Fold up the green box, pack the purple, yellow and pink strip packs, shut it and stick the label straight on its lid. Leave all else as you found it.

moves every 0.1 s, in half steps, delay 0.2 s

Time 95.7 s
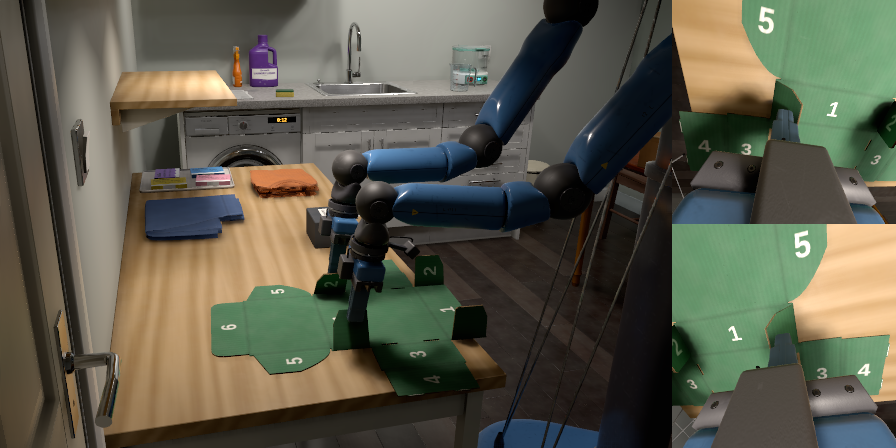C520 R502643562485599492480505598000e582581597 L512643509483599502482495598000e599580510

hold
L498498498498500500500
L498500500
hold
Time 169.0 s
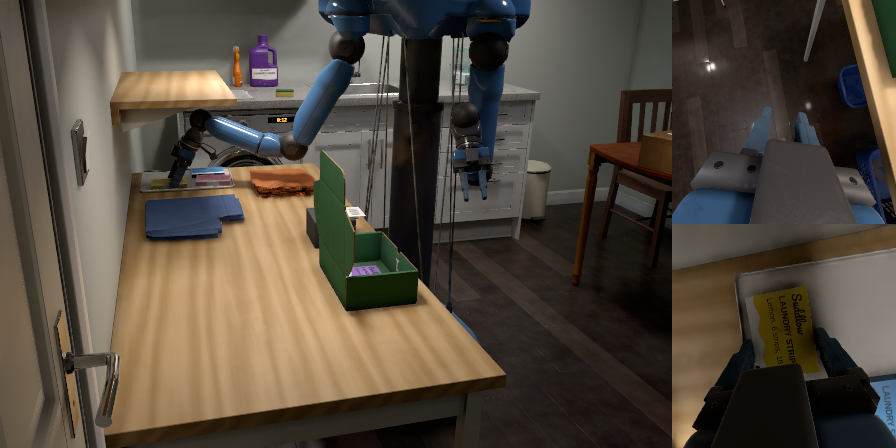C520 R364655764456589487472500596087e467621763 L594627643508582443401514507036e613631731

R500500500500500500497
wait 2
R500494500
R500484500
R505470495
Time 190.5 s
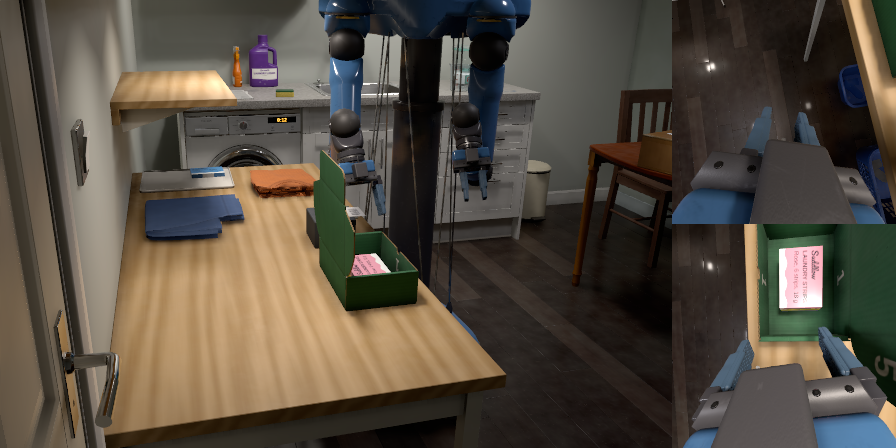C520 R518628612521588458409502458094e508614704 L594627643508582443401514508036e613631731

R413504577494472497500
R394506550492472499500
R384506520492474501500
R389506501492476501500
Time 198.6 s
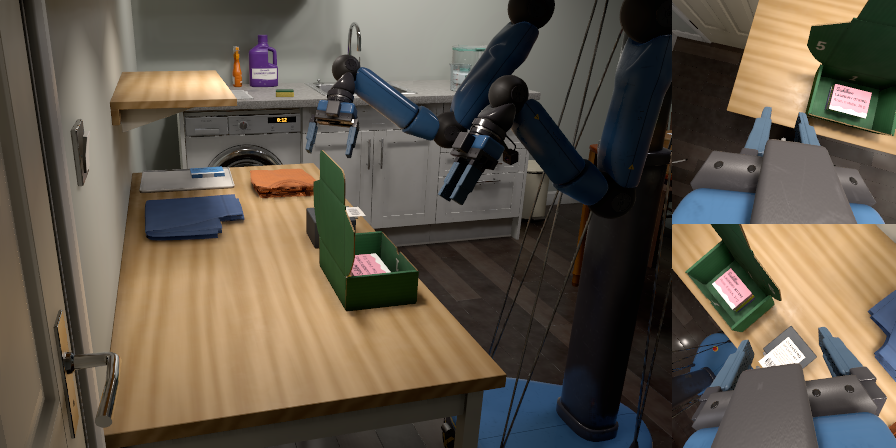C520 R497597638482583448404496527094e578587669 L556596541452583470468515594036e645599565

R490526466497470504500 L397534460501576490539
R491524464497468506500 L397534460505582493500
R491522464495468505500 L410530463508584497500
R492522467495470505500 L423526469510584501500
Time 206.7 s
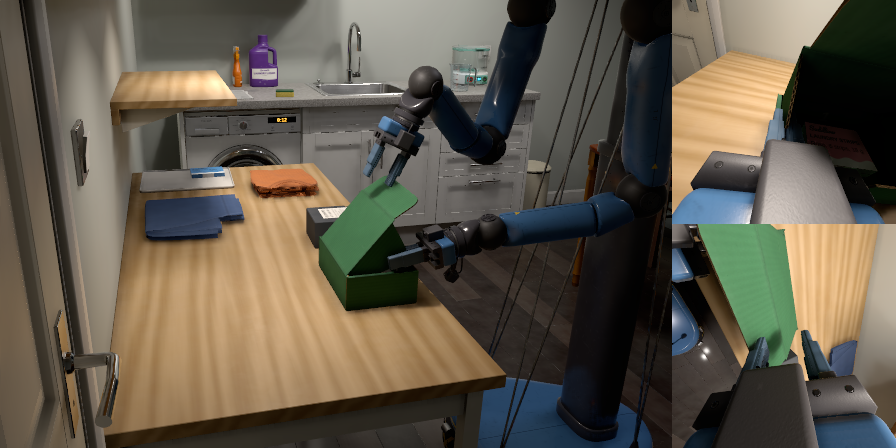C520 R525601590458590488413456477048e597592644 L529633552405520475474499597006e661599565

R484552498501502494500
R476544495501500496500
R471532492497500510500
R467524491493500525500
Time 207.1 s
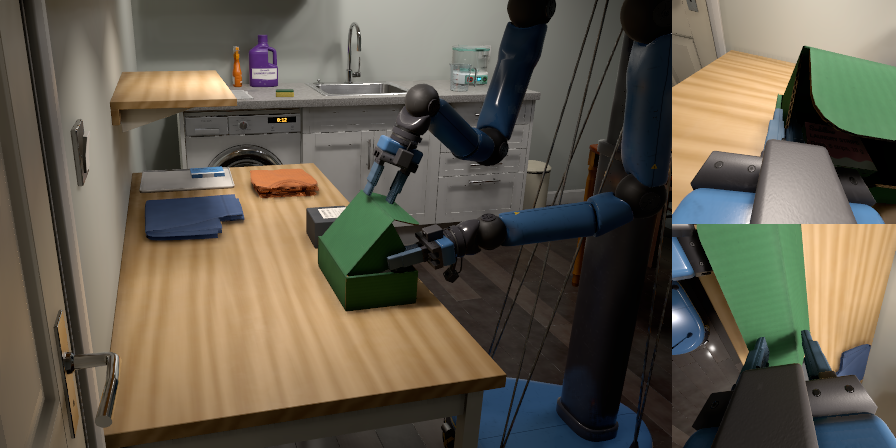C520 R525611590462592490411461476048e599592645 L529633552406521475474499597006e661599565

R467518491491502533500
R469516492491502533500
R478510495495500522500
R488504498499500510500
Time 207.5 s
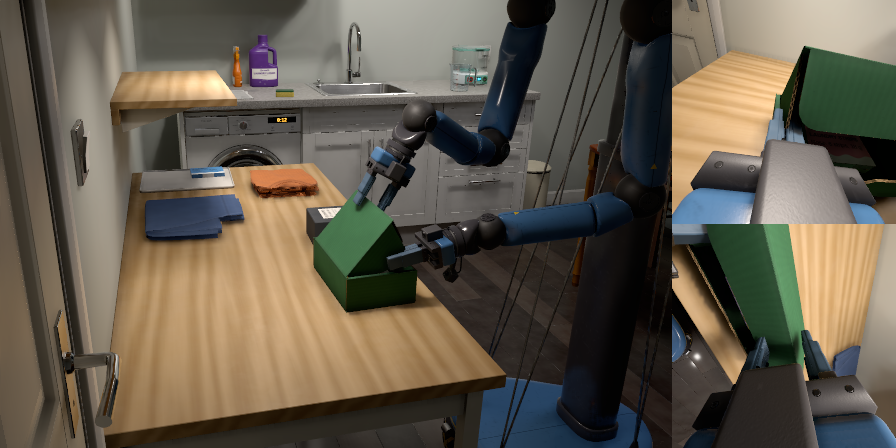C520 R519616588450586487417448478048e602594648 L529633552406521474473500596006e661599565

hold
hold
R486498496500492502460
R477498493500486502460
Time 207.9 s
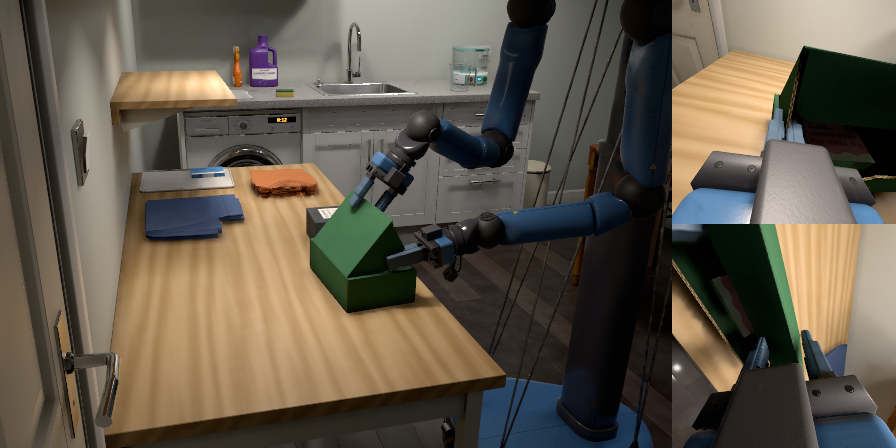C520 R516618588442580485422441479048e604595650 L529633552406521473473500596006e661599565

R475498493500486502460
R480498495500490502500
R488496498500496502464
hold
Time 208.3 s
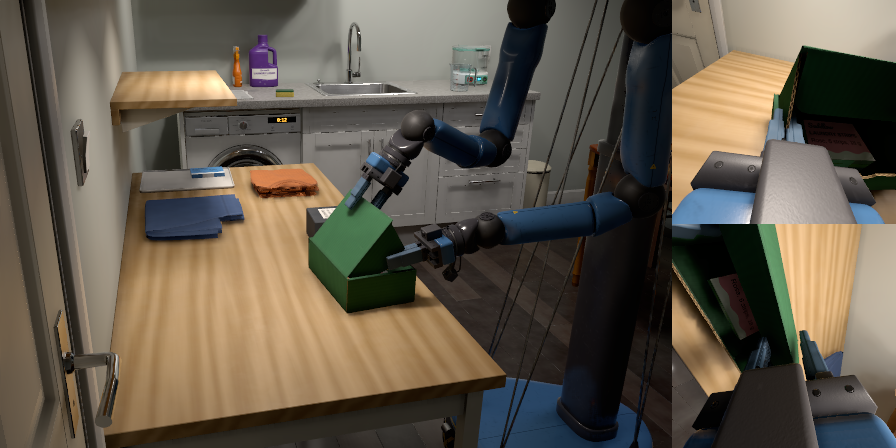C520 R513618586444580480424441473036e602594650 L529633552406521473472500596006e661599565

hold
hold
hold
hold
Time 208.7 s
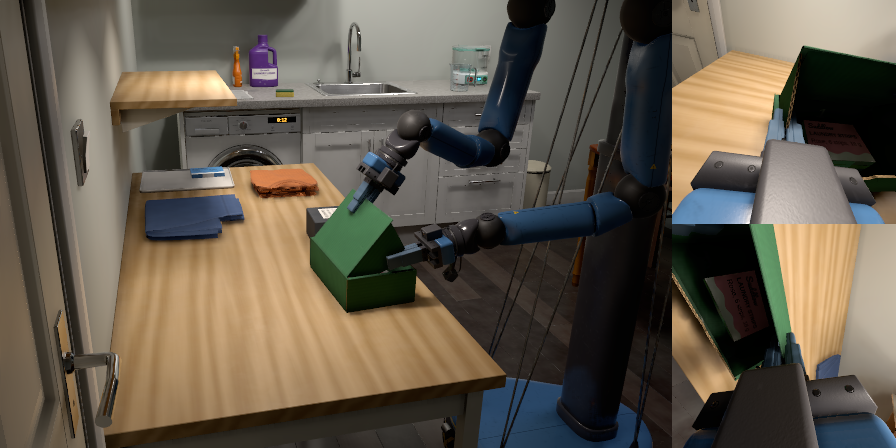C520 R512618586444580479425440471008e601594650 L529633552406521474473500596006e661599565

hold
L502500500500502500522
hold
hold
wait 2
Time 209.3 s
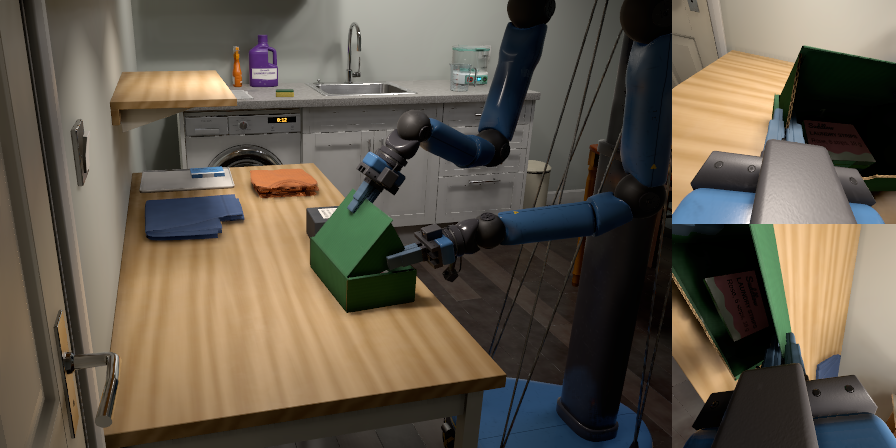C520 R512618586444580479425440471008e601594650 L529633552406521474473500596010e661599565

hold
L510498501
R502500500 L524494505
R502502500 L541490512499500496500
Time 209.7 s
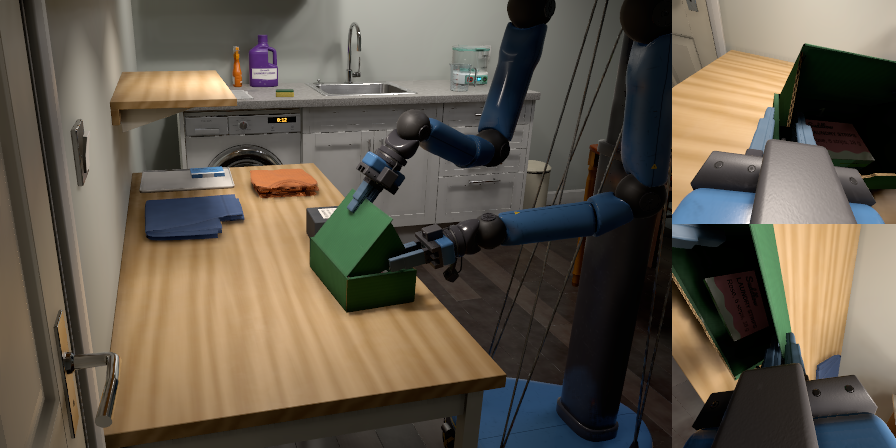C520 R512618586444580479425440471008e601594650 L529633552406521475474500597028e661599565

R504502501 L554486516499502490500
R506504501499500504500 L553484509502502484500
R506504501499500508500 L541482498502504482500
R506506503499500508500 L531480494501506480500
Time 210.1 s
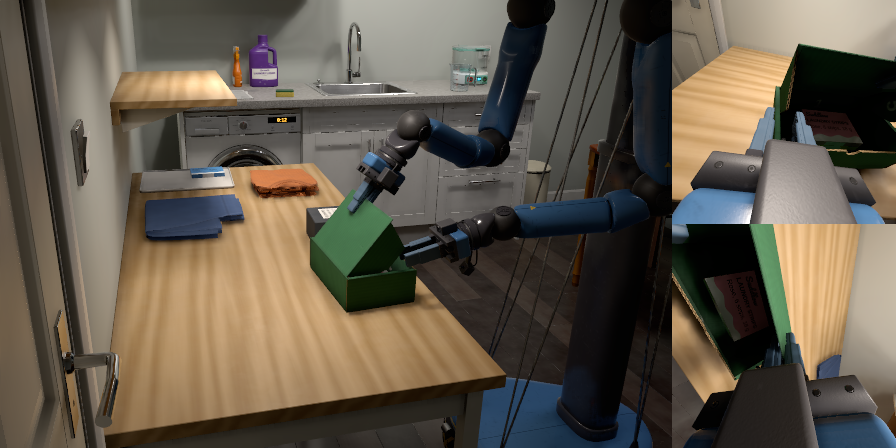C520 R512618586444580479425440472008e602594650 L539631555407526475475501597028e670597564

R504504503499500508500 L527480494501506478500
R504506503499500508500 L527480496501506478500
R504506503499500508500 L527480494501506478500
R506508503498500512500 L515474492502508470500
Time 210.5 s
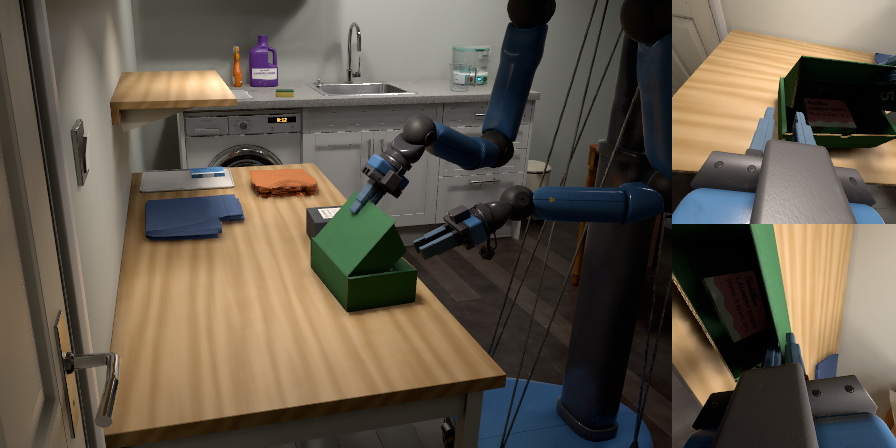C520 R513619587440576477428435473008e605596652 L546627554411541479478503598028e677595565

R510514503496500518500 L497462490504510458500
R511518506495500522500 L487456490505514448500
R511520506493498523500 L467466504506516444500
R513524506492498527500 L443480520506516440500
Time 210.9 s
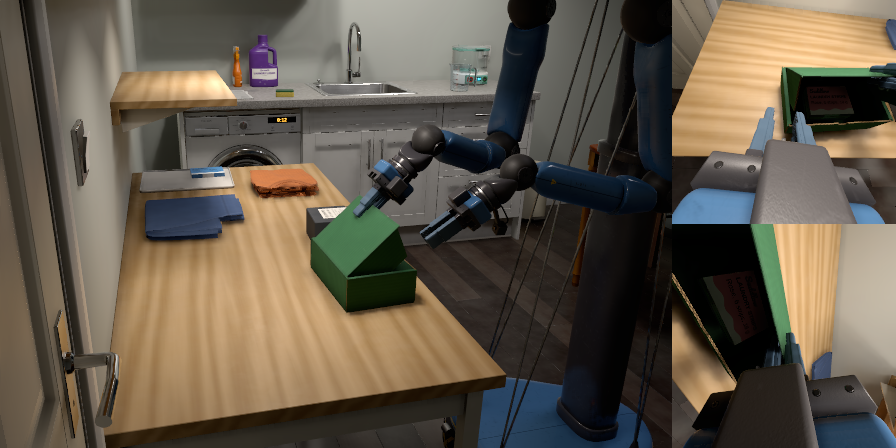C520 R515622587432569475435427476008e609597656 L548620552424563486486506599028e674596567

R513528506492500529500 L429494533504514438500
R511526506492500527500 L422514540504514438500
R510524503493498523500 L424532542504514444500
R508520503495498520500 L439544536503510460500
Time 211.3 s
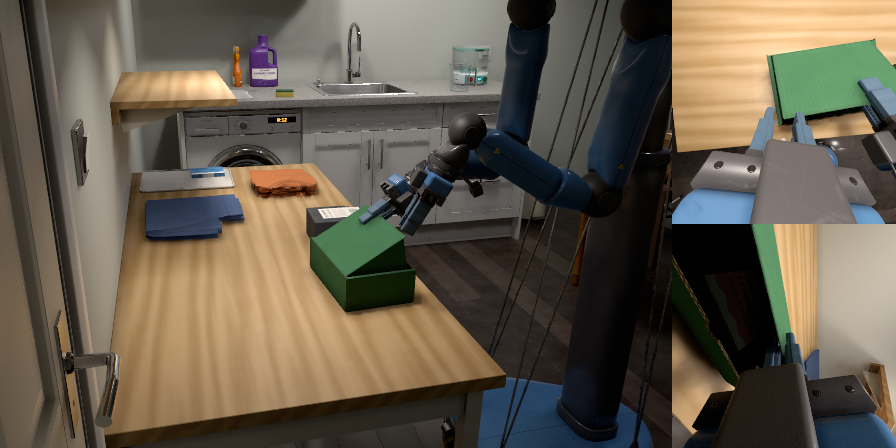C520 R518627588419551470452414482008e618599664 L536617557457590497501504600028e638598564

R508514503496500516500 L458550527503506476500
R508508501 L480544515502502488500
L493530505
L500518500
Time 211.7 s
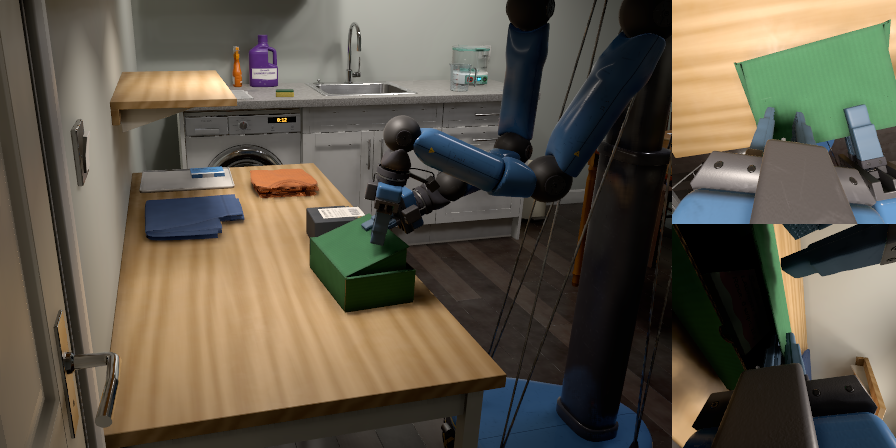C520 R519630589414539468464408486008e622599668 L523627564483599501508500600028e612590564

hold
L500506498
hold
R500498498502498500520
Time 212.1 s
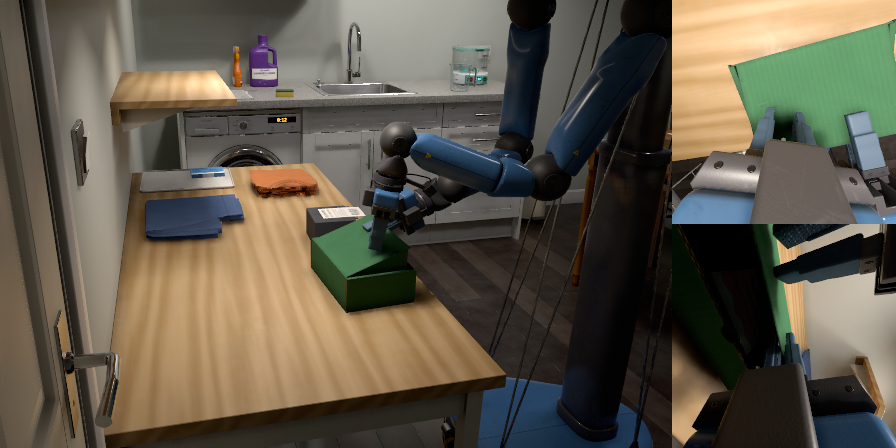C520 R520631589413539468464408487008e622599668 L523629564484599501508500600028e610590564

hold
hold
hold
R500498500
hold
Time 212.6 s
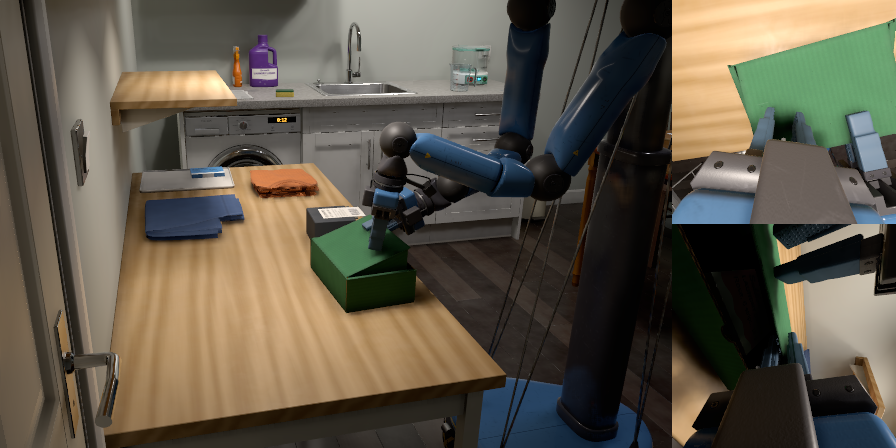C520 R520631589413539468464408486021e622599668 L523629564484599502508500600028e610590564

R500498500
R508494503
R519490507
R537482513
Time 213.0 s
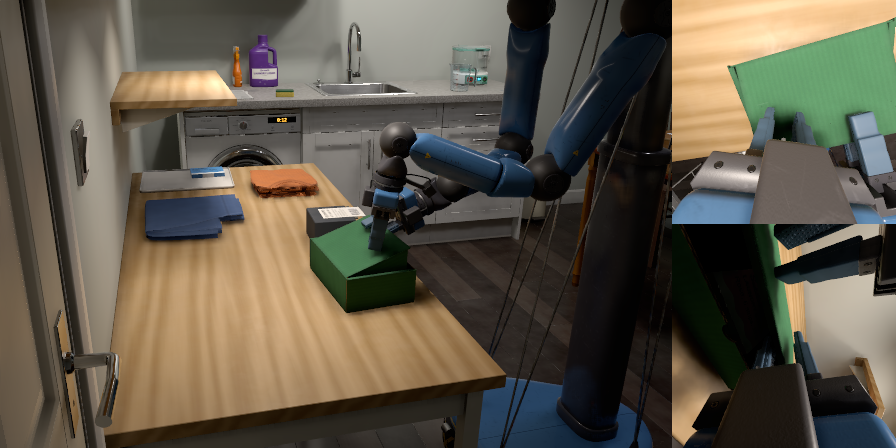C520 R520631589414539468464408485029e622599668 L523629564483599502508500600028e610590564

R550478519 L502506498
R554474519 L502508498
R552478519 L502512498
R538484515 L500518498
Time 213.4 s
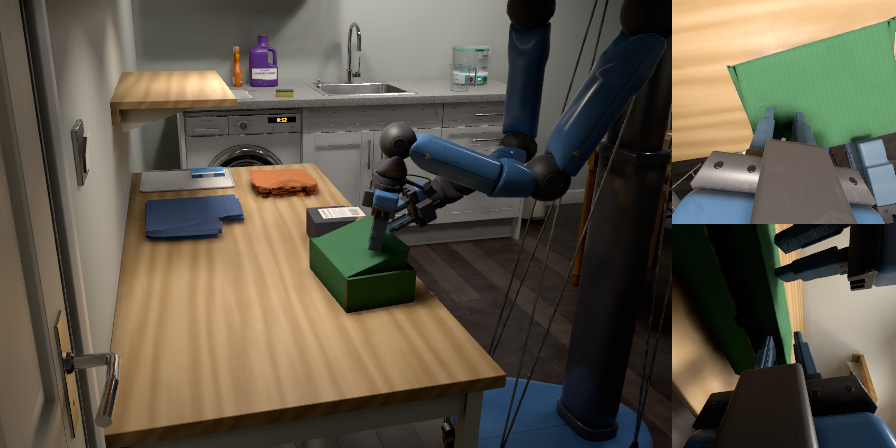C520 R528626592414539468464408486028e626599674 L523629564483599502508500600028e611590564

R521490509 L500522498
L498516498
L498508498
hold
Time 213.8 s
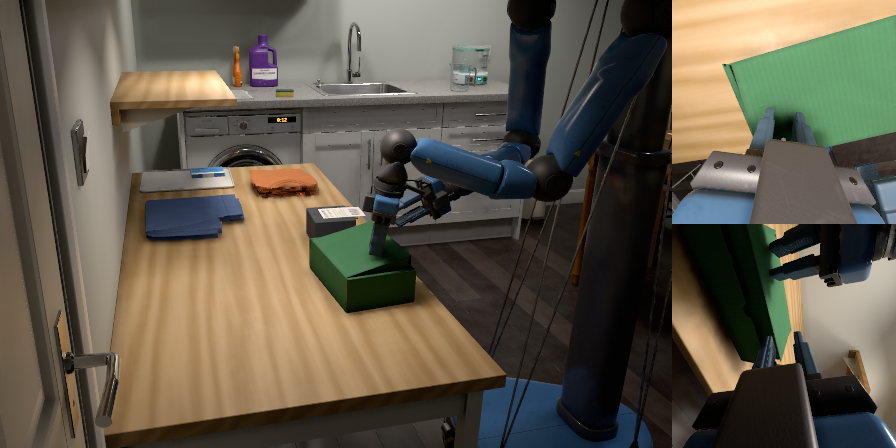C520 R536623595414539468464408486028e630598680 L523633564483599501508500600028e611590564

R500500500
R502500500498500500500
R501500504490506497500 L500512498
R503500510481512493500 L500524498
R503502521465520487500 L500528498
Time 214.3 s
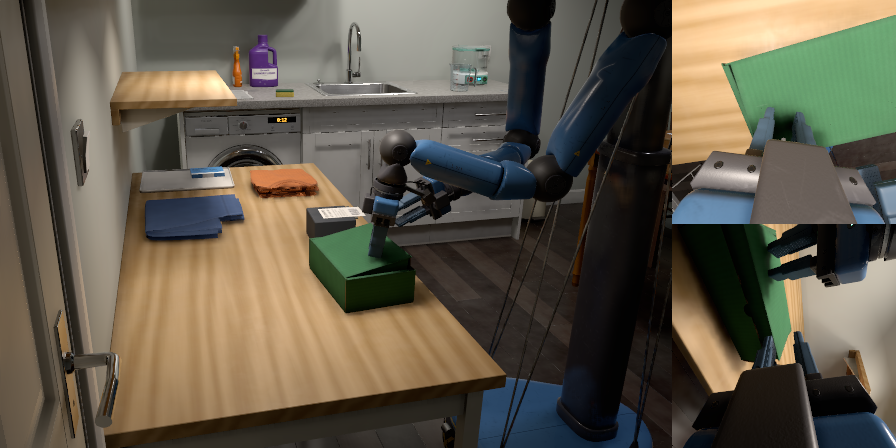C520 R536623595414539468464408486028e631598680 L523633564483599501508500600028e611590564

R506502529452528481500 L500524500
R508500533442534478500 L500516500
R507500537438538477500
R507500537436538479500 L500490500
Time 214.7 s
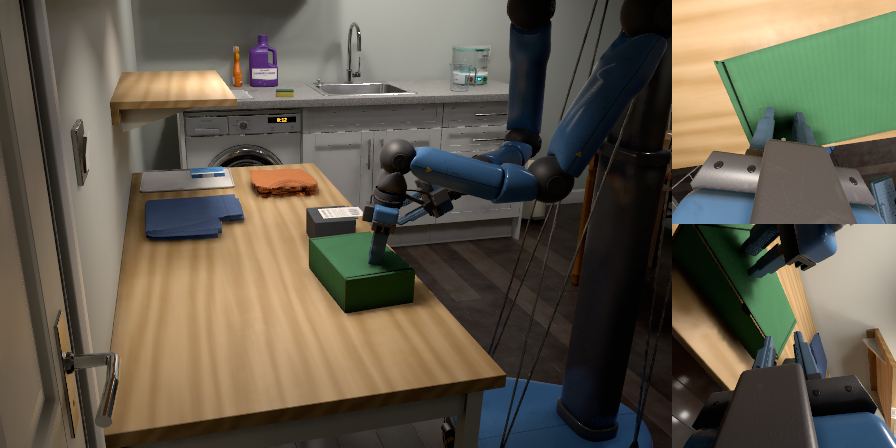C520 R537624599413539471455412515028e632598683 L523638564483599501508500600028e612591564

R507500537436540479500 L498472500
R509500538436540481500 L491456505500492502500
R509498538436540483500 L486448512500482502500
R509500540436540483500 L479430521499470504500
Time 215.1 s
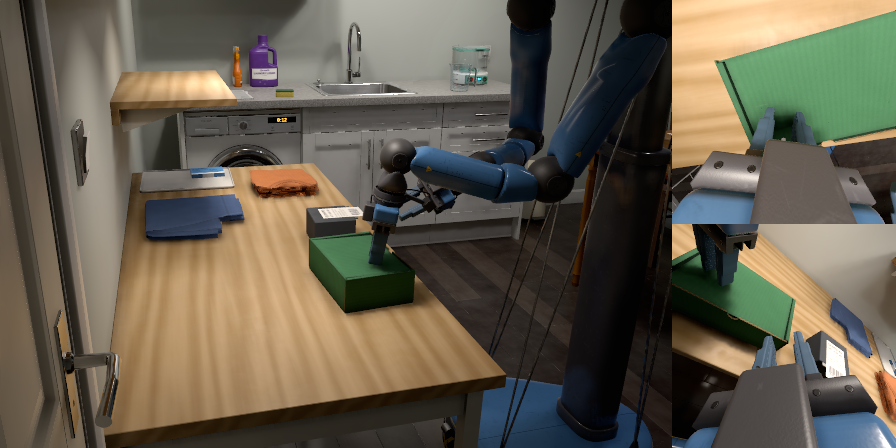C520 R538624608412542477454439565028e635597687 L523636564483599501508500600028e612591564

R509500540435542485500 L472414524499462504500
R509502540437542485500 L475422523499466504500
R509500538437542487500 L481442518500474502500
R509500540437544489500 L491468509500486502500
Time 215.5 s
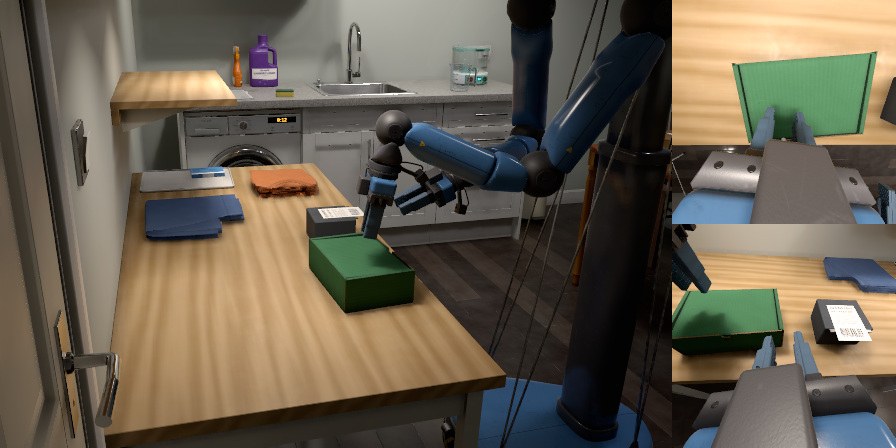C520 R540624616411543484475484595028e638595691 L519621568481598497487501599028e606588567

R511500540437544489500
R511500540437544491500
R511502540436544493500
R510500542436544495500
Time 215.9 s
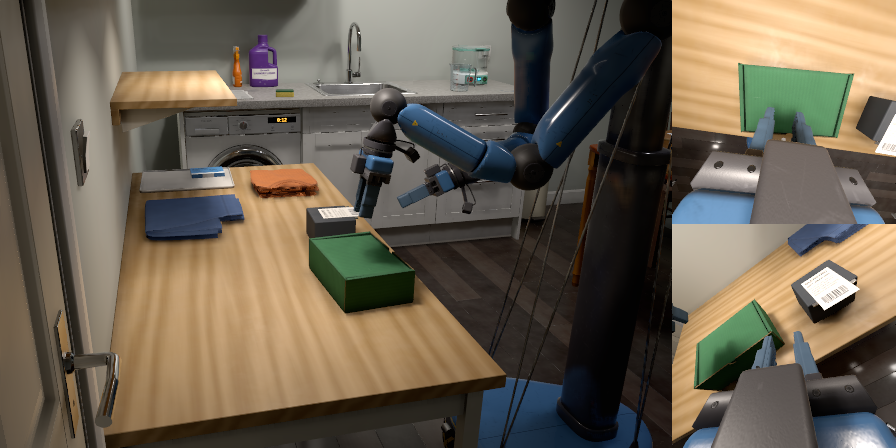C520 R542624625411546491507532595028e641594694 L516613570480598494475501597028e602585568

R512500544438546496500
R512502544438546498500
R512500542439546500500
R513500540441546500500
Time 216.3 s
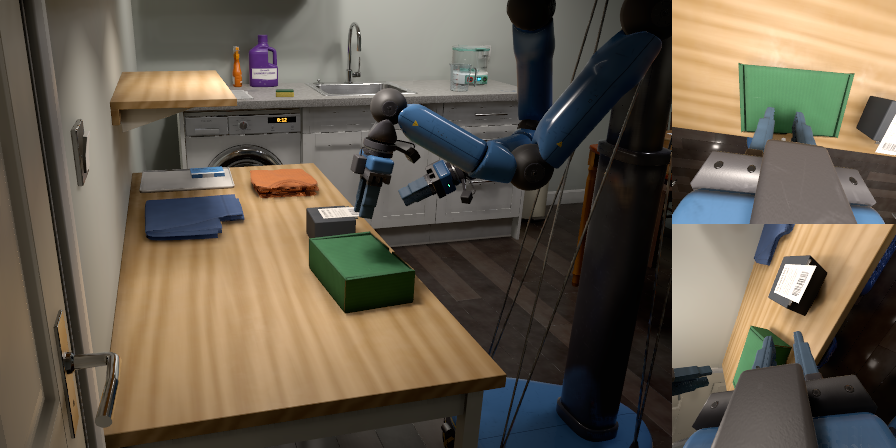C520 R545624634412548499537569562028e645592698 L516613570480598494475501597028e602585568

R511500538445544501500
R508500529457534502500
R505500521471522502500
R505500511486512500500
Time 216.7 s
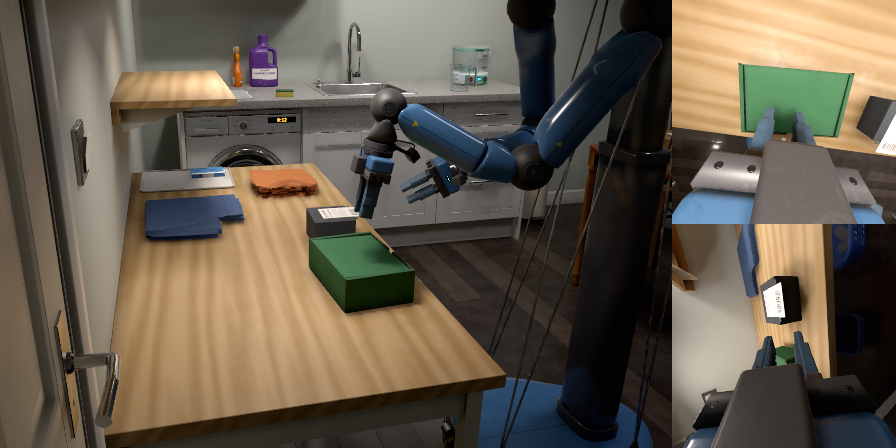C520 R547624643413549508550586511028e648590700 L516613570480598494475501597028e602585568

hold
R500500500
hold
hold
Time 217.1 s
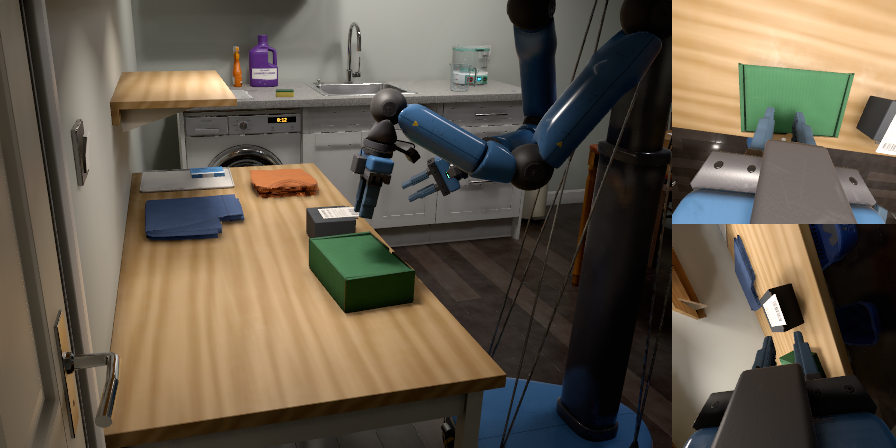C520 R548624646414550510550586494028e649589701 L516613570480598494475501597028e602585568

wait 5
R482506502
R463512505
R442518510
R430522513500500502500
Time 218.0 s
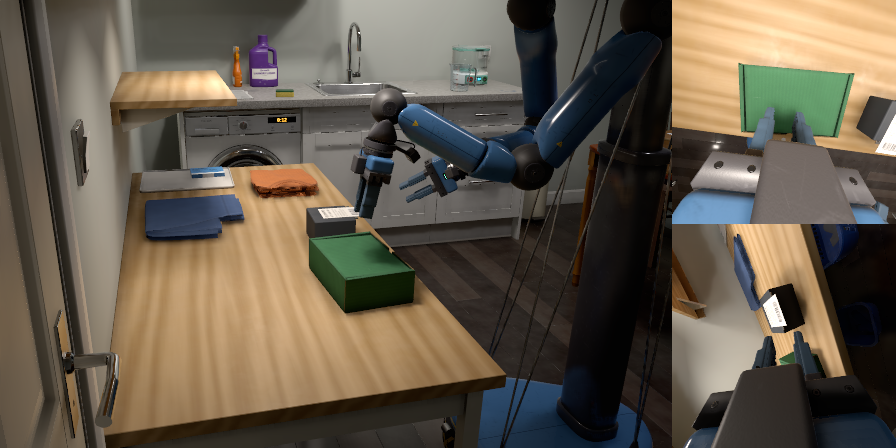C520 R545625646414550510550586494028e650590699 L516613570480598494475501597028e602585568

R428526512 L498500500
R434530511
R442530508
R449530507
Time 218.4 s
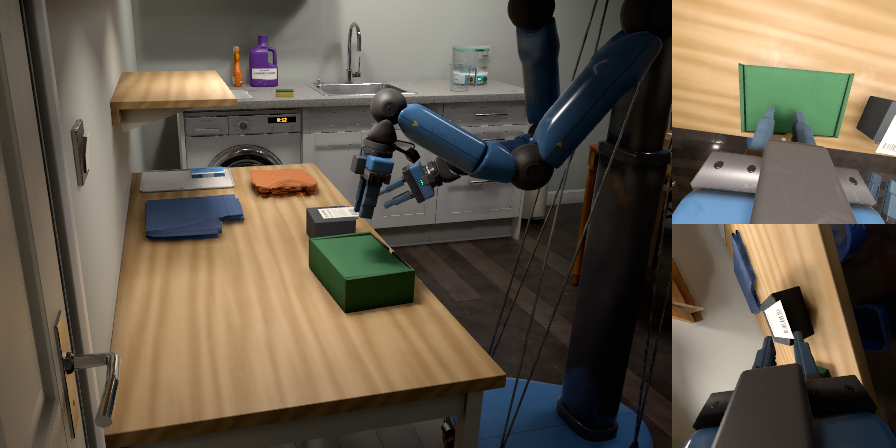C520 R530631648414550510549587494028e649594687 L516613570480598494475501597028e602585568

R457526506
R463522505
R471516502
R480512501
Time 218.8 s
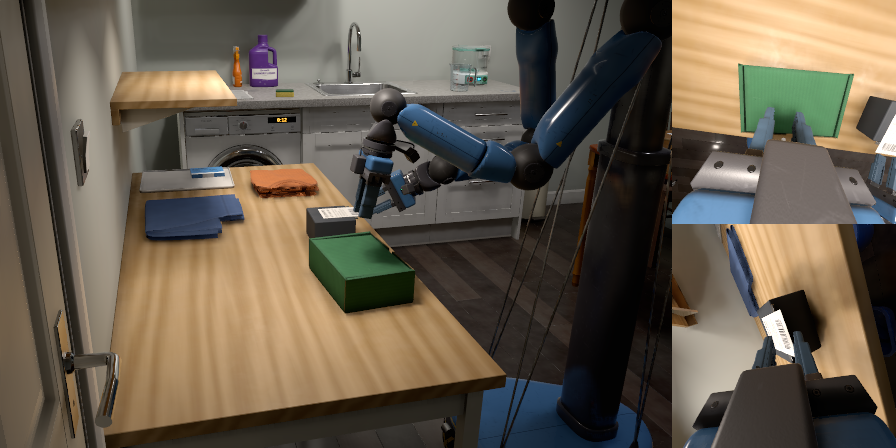C520 R520637650414550510549587494028e642597679 L516613570480598494475501597028e602585568

R490506503
hold
hold
hold
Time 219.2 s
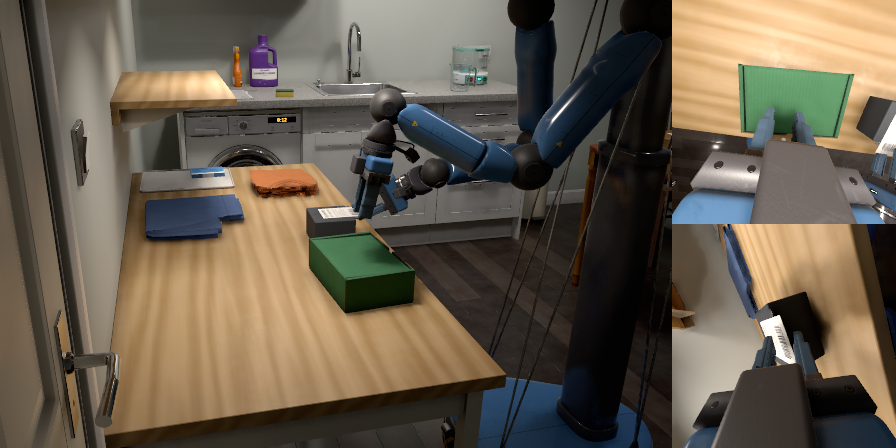C520 R515639650414550510549587494028e639598676 L516613570480598494475501597028e602585568

R502500498500500500472
hold
R500500500
hold
hold
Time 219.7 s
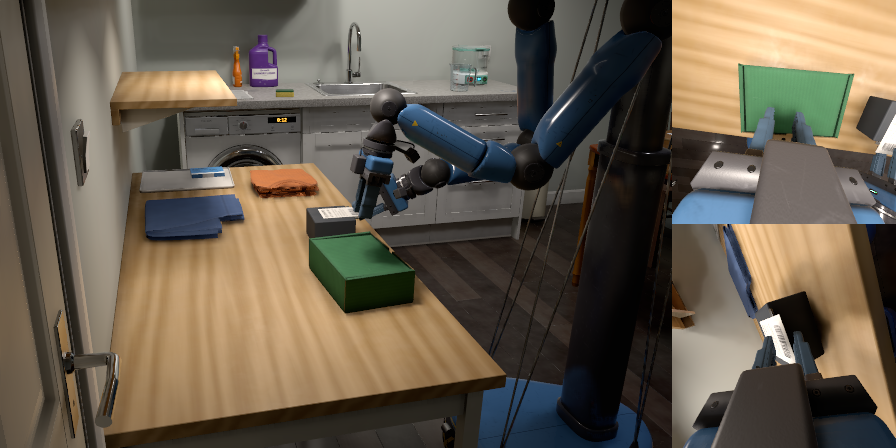C520 R516639650414550510549587494024e639598676 L516613570480598494475501597028e602585568

hold
R508514501 L503504496
R516512500 L509508491
R529508498 L525512481
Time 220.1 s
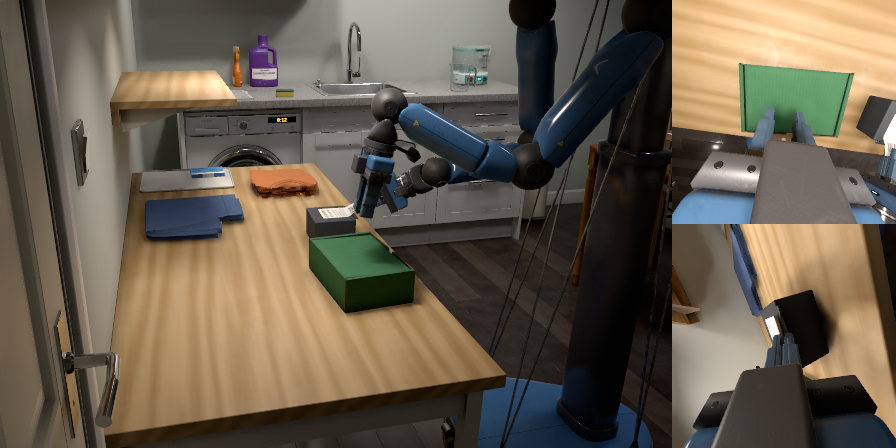C520 R515637650412547510546588496004e638598676 L517613570480598494475501597028e602585568

R547500496 L543516469
R563492495 L553518465
R567482495 L556520463
R562466492 L545518468
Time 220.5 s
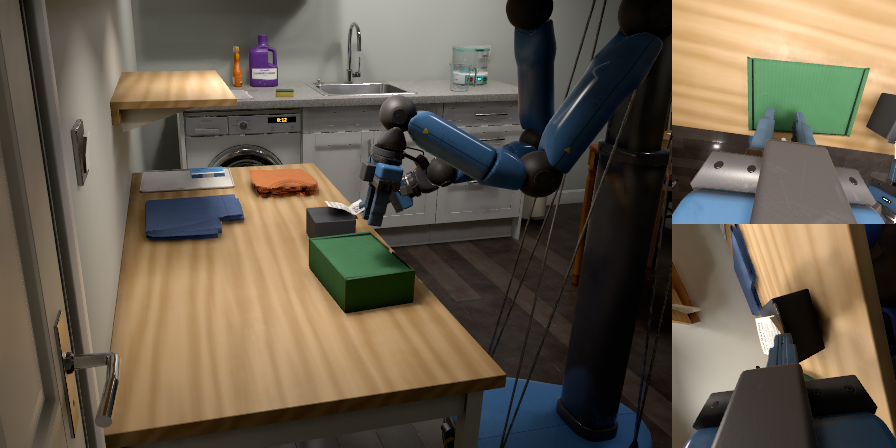C520 R521636650413548510547588495000e642597679 L522617565480598494475501597028e608588567

R564458493 L529516478500498498500
R560452488498496498500 L515510490
R555450479498490500500 L506504497
R536448458498478502500
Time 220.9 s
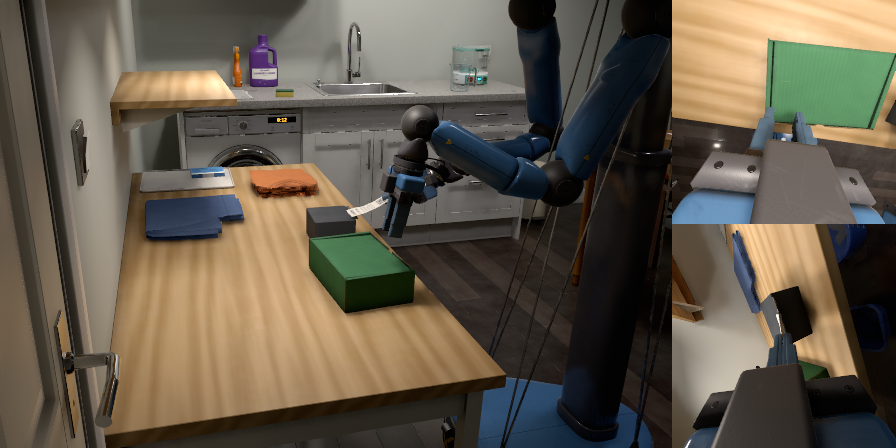C520 R536628648414549510549587494000e650593688 L532620559480598494475500597028e617593564

R509448433497462504500
R485454415497452504500
R466462409495448505500
R456472411495446507500
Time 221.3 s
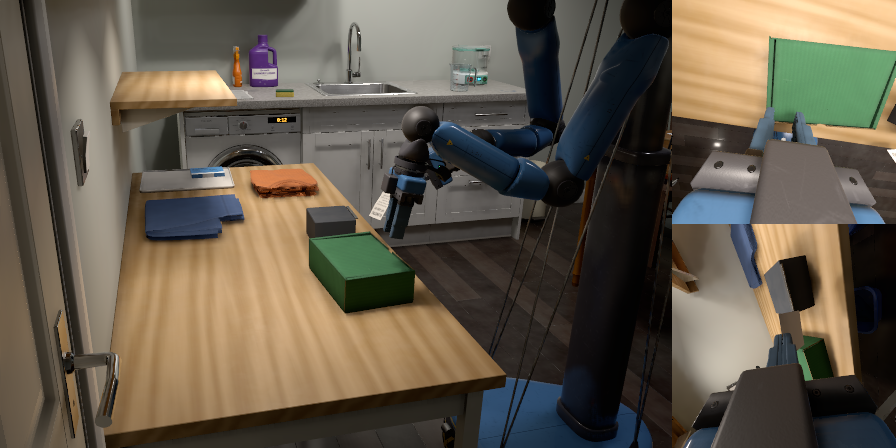C520 R541617637413549490548587503000e652590695 L532620559480598494475501597028e617593564

R453482419493450507500
R453490427493452505500
R455494431493454505500
R456498435491452505500
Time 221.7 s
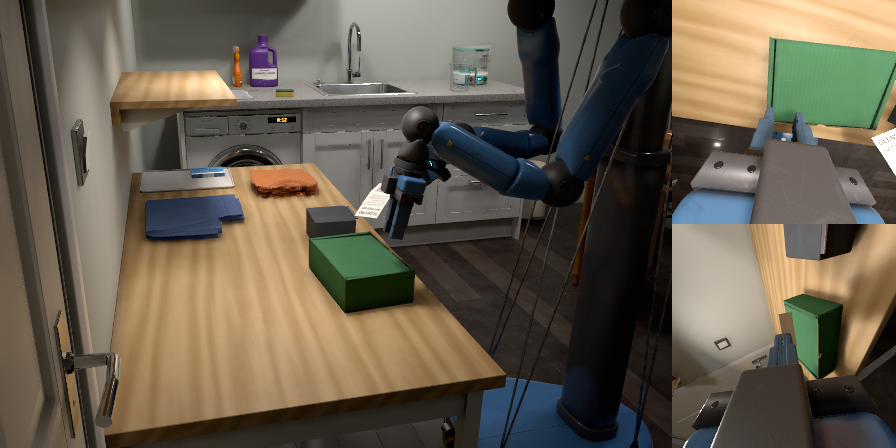C520 R532612618421544457541590517000e648594685 L532620559480598494474501597028e617593564

R456502437489452505500
R456502437489450507500
R457504434486440510500
R457504432484432514500
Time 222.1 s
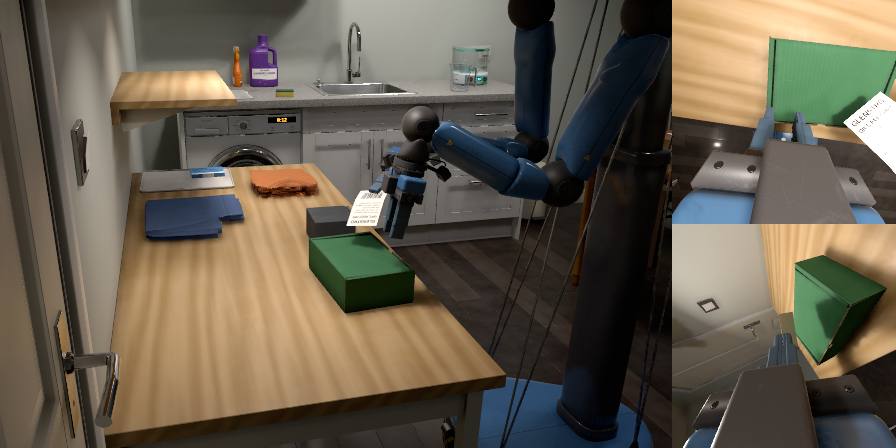C520 R523612604440538429530592524000e635598674 L532620559480598494474501597028e617593564

R460502438483432518500
R469502447483434520500
R481500463487448518500
R491498479492464515500
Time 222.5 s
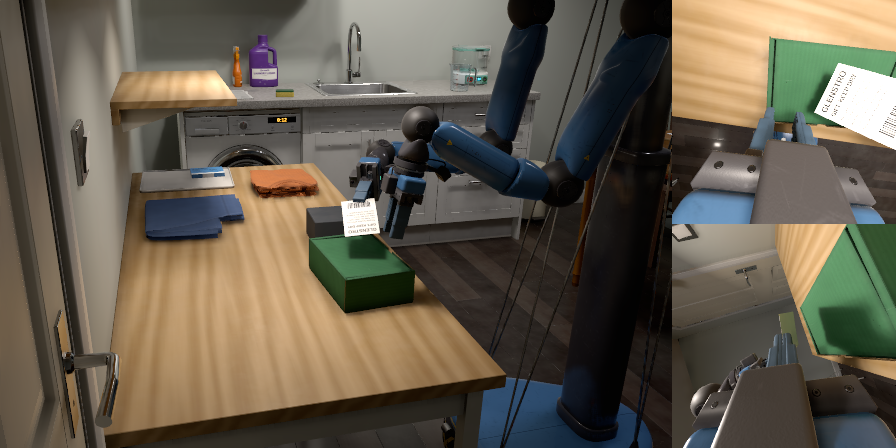C520 R514613590479523405507597522000e608598666 L532620559480598494474501597028e617593564

R499498490497482510500
R503498496499494504500
hold
hold
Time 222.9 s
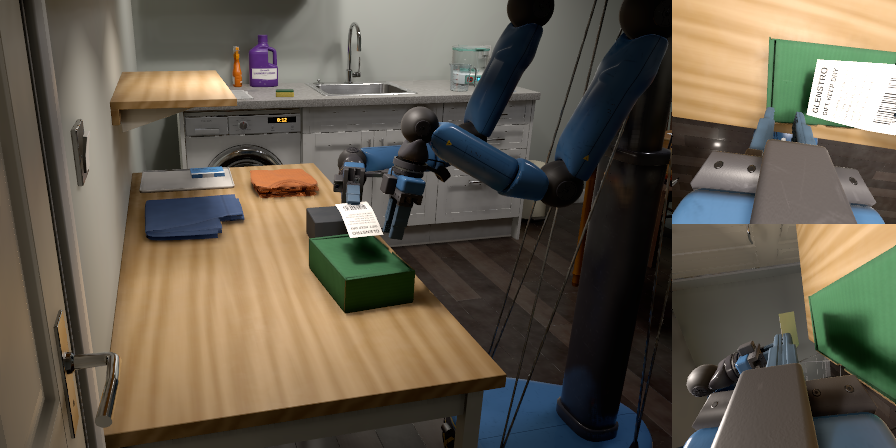C520 R512613585499516401494598516000e590592662 L532621559480598494475501597028e617593564

R500516500 L486502502500498500500
R498534500 L471504506500496500500
R498552500 L454506510500492500500
R498562502506502501500 L444510512500490500500
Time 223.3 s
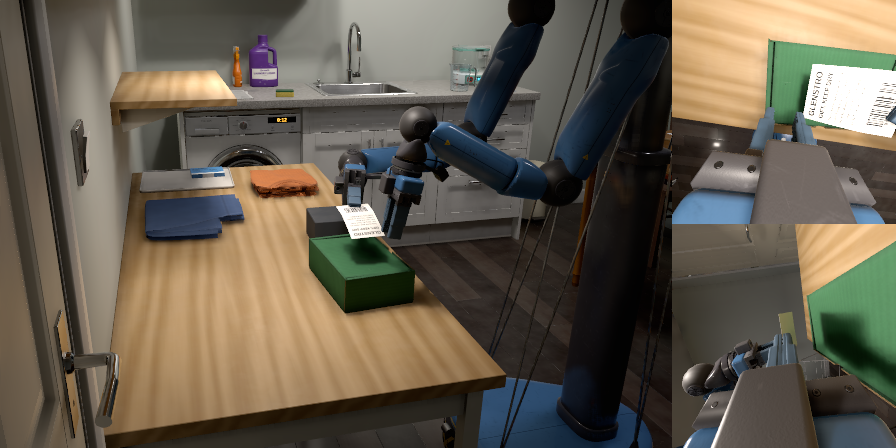C520 R512616585500516401493598516000e589592661 L530621559480598494473501596028e617592564

R500562502516502504500 L448518513502492500500
R502552500523500507500 L460526511502494502500
R502538500523500507500 L479530505500496502500
R502524500517500506500 L494530501
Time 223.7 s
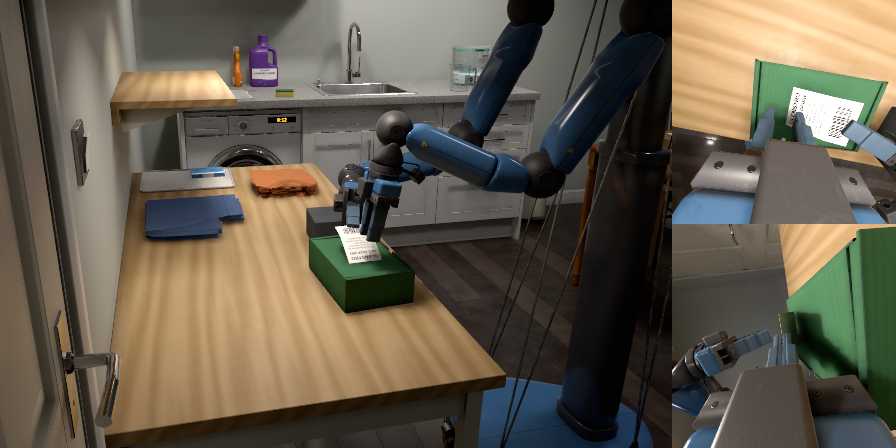C520 R512628585499523403492597523000e587591661 L519624561481598494468500595028e608588565

R502512500510500503500 L500538500
L502546500
L500544500
L500536500
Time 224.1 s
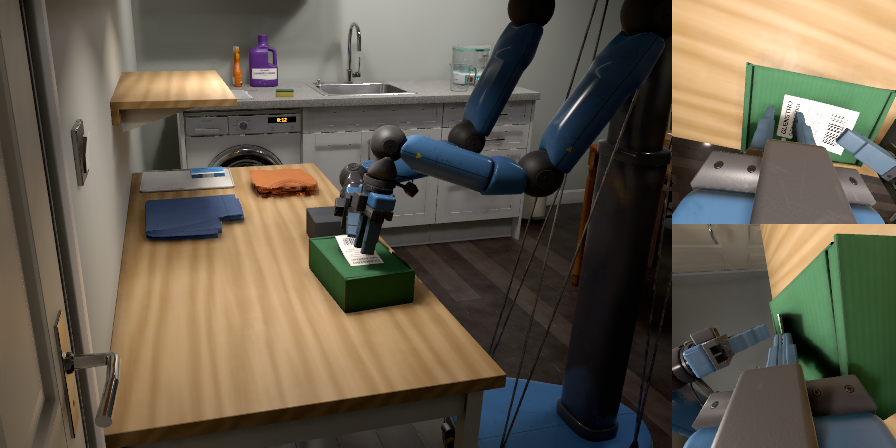C520 R512633585498534406488593534000e588591660 L517632562481598493466500594028e607588565

L500526500
L500516500
hold
hold
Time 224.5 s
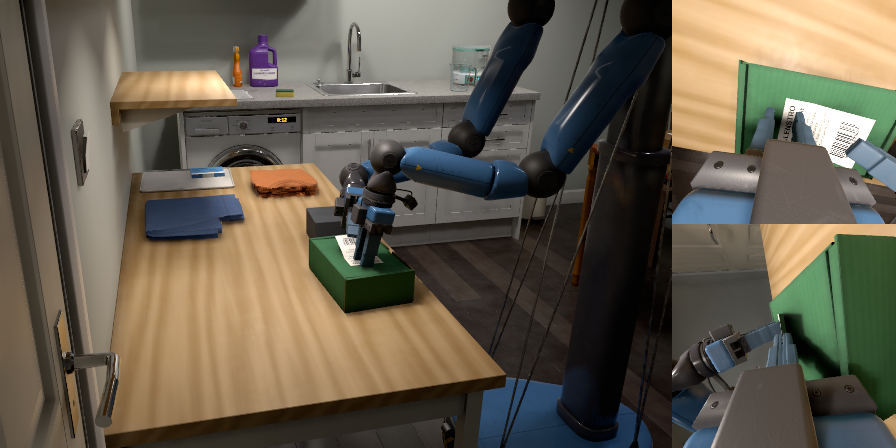C520 R512633585497534406488593534000e588591660 L517638562480598493467500594028e608588565

hold
R500502500500500498516
hold
hold
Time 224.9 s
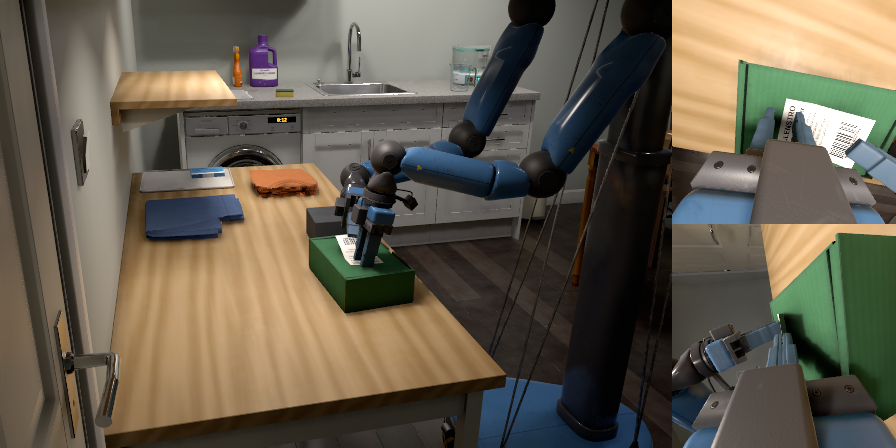C520 R512633585497533406487593533000e588592660 L517638562480598494467499594028e608588565

hold
hold
hold
R497498504
